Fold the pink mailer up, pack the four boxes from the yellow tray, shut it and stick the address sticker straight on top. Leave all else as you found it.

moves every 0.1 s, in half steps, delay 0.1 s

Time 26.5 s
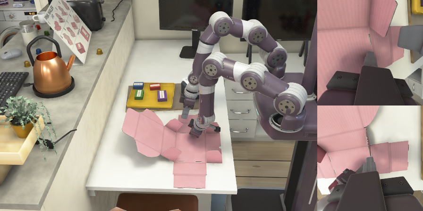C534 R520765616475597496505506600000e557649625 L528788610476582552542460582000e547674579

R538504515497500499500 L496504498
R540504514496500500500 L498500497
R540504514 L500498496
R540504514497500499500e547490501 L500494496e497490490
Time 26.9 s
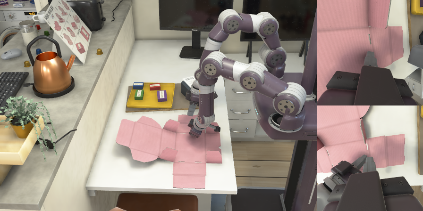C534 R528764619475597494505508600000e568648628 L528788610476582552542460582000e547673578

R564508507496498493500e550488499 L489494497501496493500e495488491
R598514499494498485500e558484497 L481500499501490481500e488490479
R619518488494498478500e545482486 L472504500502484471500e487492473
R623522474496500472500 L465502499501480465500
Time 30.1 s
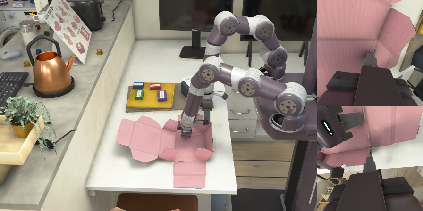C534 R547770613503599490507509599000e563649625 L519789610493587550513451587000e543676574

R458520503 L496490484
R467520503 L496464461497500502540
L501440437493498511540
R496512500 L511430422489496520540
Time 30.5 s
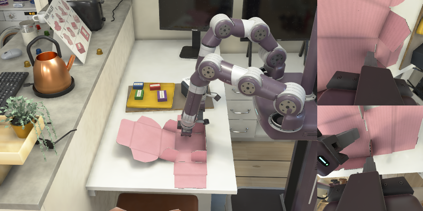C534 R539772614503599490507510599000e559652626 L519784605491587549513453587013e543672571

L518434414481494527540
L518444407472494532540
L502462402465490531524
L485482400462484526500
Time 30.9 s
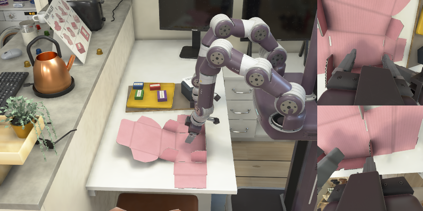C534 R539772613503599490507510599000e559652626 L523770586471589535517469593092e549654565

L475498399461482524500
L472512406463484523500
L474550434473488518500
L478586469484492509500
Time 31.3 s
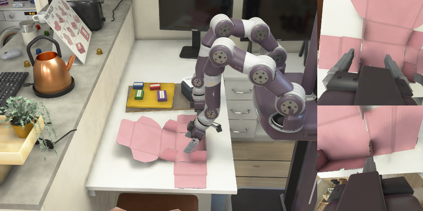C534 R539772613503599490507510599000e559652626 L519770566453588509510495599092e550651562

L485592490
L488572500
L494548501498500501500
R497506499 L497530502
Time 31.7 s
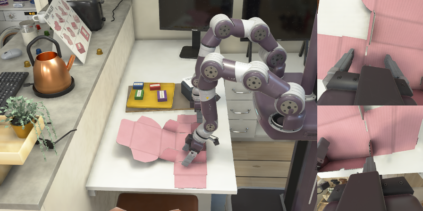C534 R539772613503599490507510599000e559652626 L516787564451587504507499600092e543667564

R487482501499500503500 L495520503
R467458503498500505500 L494520501
R431464507497500511500
R391486511498500517500 L494520501
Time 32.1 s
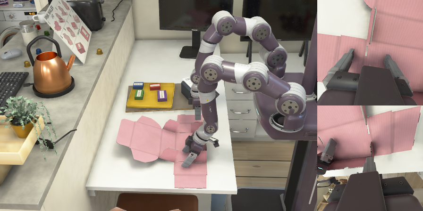C534 R535766613500599489507511599000e560649626 L516788564451587504507500600092e543670564

R372500513500500521500
R370502514500500521500
R373502515498500522500
R377502514498500522500
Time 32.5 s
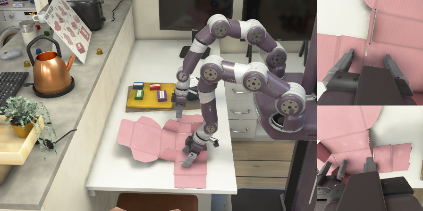C534 R509765616486598489505512599000e555653628 L516788564451587504507500600092e543670564

R396502511499500519500
R422502508500500516500
R455504505
hold
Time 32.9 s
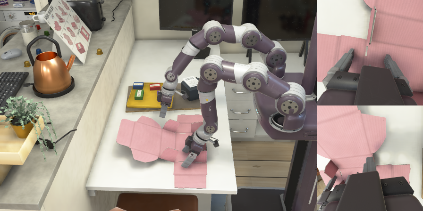C534 R490764617475596488504513599000e550661630 L516788564451587504507500600092e543670564

hold
hold
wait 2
R493506504
hold
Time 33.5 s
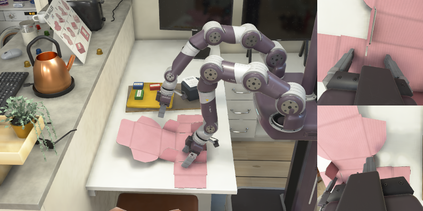C534 R490764617474596488504513599000e550662630 L516788564451587504507500600092e543670564

hold
hold
R498530501500498500500
R501554502500496500500
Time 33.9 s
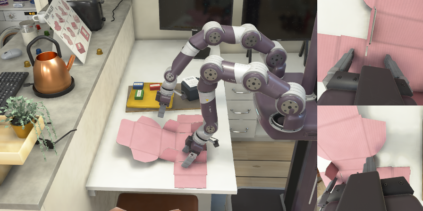C534 R489765617474596488503513599000e550662630 L516788564451587504507500600092e543670564

R504564502
R508556502
R519532501500500496500
R525504500500500496500
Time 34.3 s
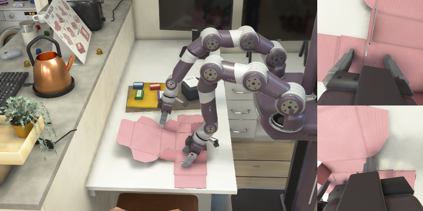C534 R491776617474596488502513599000e547669630 L516788564451587504507500600092e543670564

R532494500500500496500
R537492500
R541494500
R545498498500500496500
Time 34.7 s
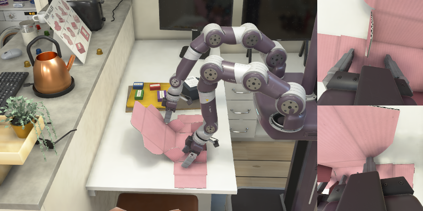C534 R498772617475596488502513599000e550664630 L516788564451587504507500600092e542670564

R547504498
R547508498
R547514498
R546518499
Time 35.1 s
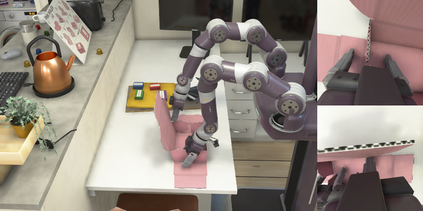C534 R507770616476596488502513599000e554659629 L516788564451587504507500600092e542670564

R538520499
R530520499
R517516502 L499518503499498503500
L502514499499496503468
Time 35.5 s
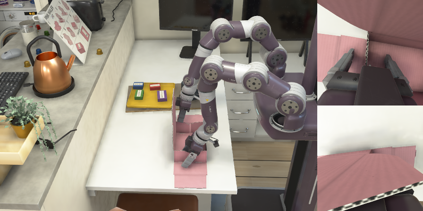C534 R514772615476596487502513599000e559658629 L516788564451587504507500600092e542670564

L502514487499496503500
L500514475499498503460
L502514476499498503460
L503514489500500504460
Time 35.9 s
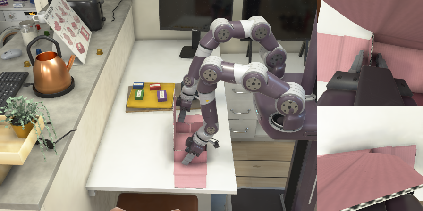C534 R515772615476596487502514599000e559658629 L516788561450587503506500600026e542670563

hold
R501512502
L500516500
R502508503501500497500 L502518499
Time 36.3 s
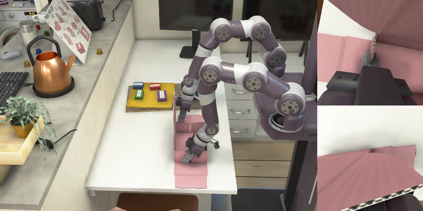C534 R515772615476596487502514599000e559658629 L516788560450586503505500600007e542670562

R506490515502500496500
R511470535505500493500
R519474565510502490500
R531498591514504485500
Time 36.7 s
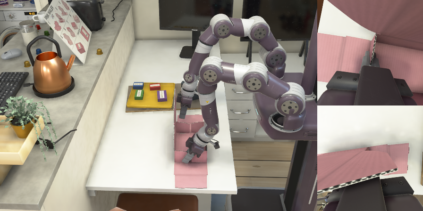C534 R517767620480597490503511599000e559654630 L516788560450586503505499600007e542670562

R535520602515502482500
R534532605512502481500
R532546601507502484500 L502520499
R526558595504502486500
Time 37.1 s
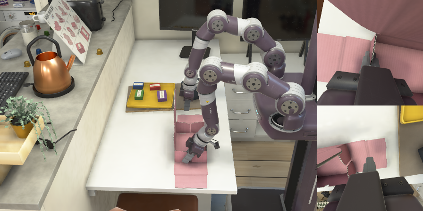C534 R524771641491600499505501600000e555652640 L516788560449586503505500600007e542670562

R523566588502500487500
R519570581501500490500
R514568557502500492500
R506562531
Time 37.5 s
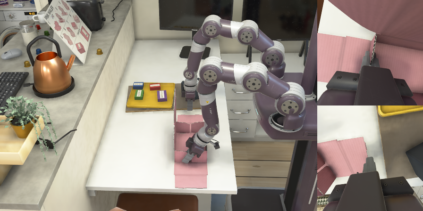C534 R529784658499600499505501600000e552663653 L516788560449586503505500600007e542670561

R500544512
R498528505
R498518504
hold
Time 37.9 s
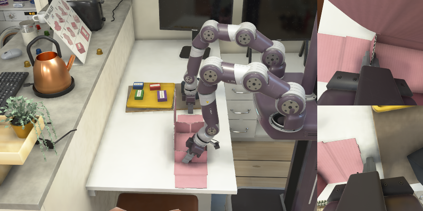C534 R529790660500600500505500600000e550670656 L516788560449586503505500600007e542671562

hold
R495514498498500501500
R493510492
R492510486
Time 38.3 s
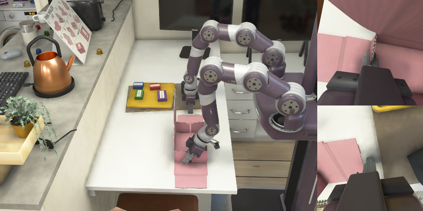C534 R529790660500600500505500600000e550671656 L516788560449586503505500600007e542671562

R495510482
R496512484
R497512486
R495510487
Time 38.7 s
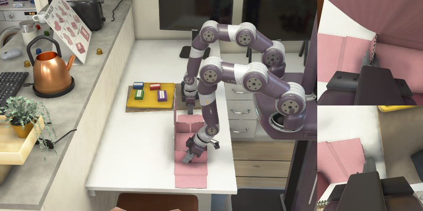C534 R529790657500600500505500600000e550670654 L516788560449586503505500600007e542671561

R496510489
R495502491
R497492490
R496482489
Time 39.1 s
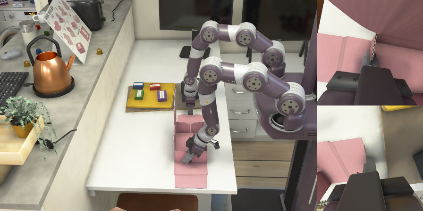C534 R529790656500600501505499600000e549670652 L516788560449586503505500600007e542671561

R496478484496498500500
R496476481490498499500
R497476479486500496500
R499478473483500494500
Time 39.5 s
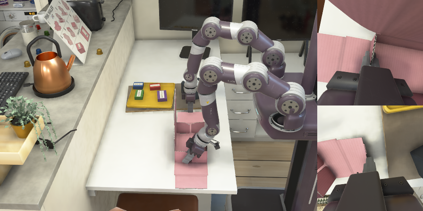C534 R529784654500600498505502600000e551665652 L516788560449586503505500600007e542671561

R499482466480500493500
R501488461477500492500
R500492456474500491500
R499476462477502492500
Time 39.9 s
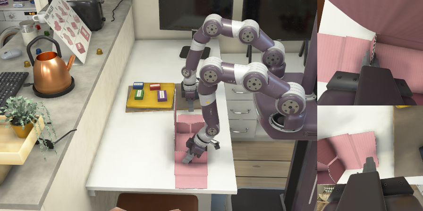C534 R530779647505599486505514599000e552662652 L516788560449586503505499600007e542671561

R506464462477502492500
R504466466479502496500
R497474470483502498515
R493476472
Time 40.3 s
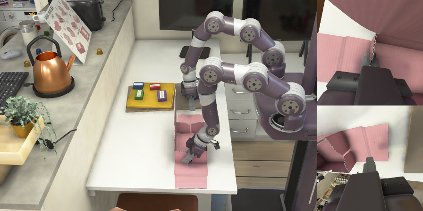C534 R531772639508596472507527596000e554658651 L516788560449586503505499600007e542671561

R494476469496500500520
R494478465
R494486465499500498520
R492496461
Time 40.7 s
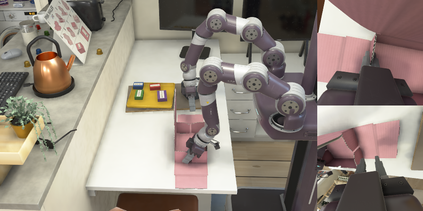C534 R531766632508595470508530595045e556654648 L516788560449586503505499600007e542671561

R493506456497500499523
R494516448
R493520444
R494524446
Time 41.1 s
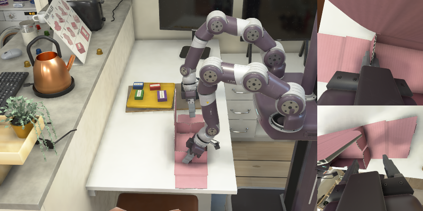C534 R530768622509595469508530595073e555654641 L516788560449586503505499600007e542671561

R494526453500500500500 L499518503
R494520469
R495512482503500501493
R493510488507500501500
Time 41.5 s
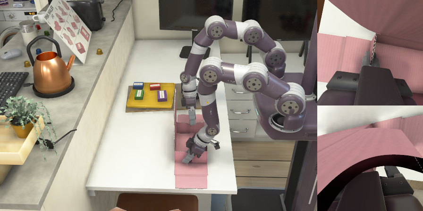C534 R530771613509595470508530595073e553657634 L516788560449586503505499600007e542671561

R492512486513498502489
R493520488518498504500
R492526493521498504503
R490530499526498509500
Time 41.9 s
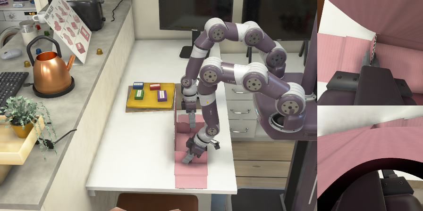C534 R529774610507598481506519598057e553657628 L516788560449586503505499600007e542671561

R487528505527500515496
R485526506519500521500
R484524509509500525495
R487522514504500523500
